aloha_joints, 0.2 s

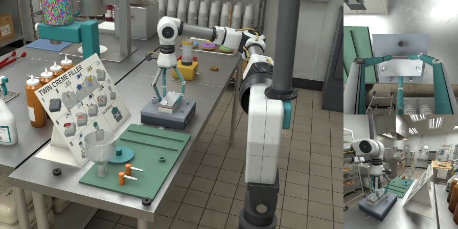R joints 113 88 -99 104 -87 101 -37, 405 -464 91, -1 0 -100, -60 -80 0, 65, tips 0 -36 198, 30 14 198, -43 23 200. Torso joints 320. Base. Camera 101 1039 808, 16 -87 -46, -98 -20 2
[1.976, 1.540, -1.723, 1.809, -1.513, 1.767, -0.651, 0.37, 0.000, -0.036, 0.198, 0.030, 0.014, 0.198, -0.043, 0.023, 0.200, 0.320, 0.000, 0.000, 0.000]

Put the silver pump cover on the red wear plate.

[1.974, 1.540, -1.724, 1.811, -1.514, 1.766, -0.653, 0.39, 0.000, -0.038, 0.198, 0.032, 0.015, 0.198, -0.044, 0.024, 0.200, 0.320, 0.000, 0.000, 0.000]
